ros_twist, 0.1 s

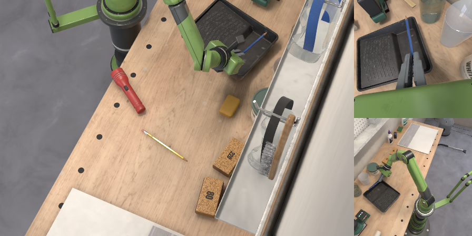R 344 277 92, -29 68 -67, 92 38 0, 6. Camera 1198 -248 1611, -42 15 -89, 36 93 -1

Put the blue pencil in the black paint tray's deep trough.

twist: {linear: {x: -0.016, y: 0.045, z: -0.055}, angular: {x: 0.02, y: -0.02, z: 0.19}}
gripper: {position: 0.000}
